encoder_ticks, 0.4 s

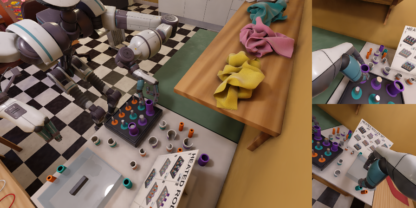R joints 73 125 -35 137 94 -42 34, 489 -456 243, 1 -1 -100, 100 0 1, 29, tips 21 24 153, 22 91 155, 9 55 92. L joints 116 32 -87 131 30 -90 139, 668 -82 130, 32 -55 -77, -87 -50 -1, 18, tips 21 -32 153, 23 -84 155, 9 -55 79. Torso joints 291. Base. Camera 960 -480 722, -33 53 -78, 87 50 -3
2879,3474,1650,3611,3116,1567,2435,29,21,24,153,22,91,155,9,55,92,3363,2416,1056,3535,2386,1020,3631,18,21,-32,153,23,-84,155,9,-55,79,291,0,0,2048

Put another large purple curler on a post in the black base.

2879,3474,1650,3611,3116,1567,2435,29,22,24,153,22,92,154,9,55,93,3338,2417,1036,3529,2348,1033,3638,2,23,-41,151,24,-73,152,9,-55,78,291,0,0,2048
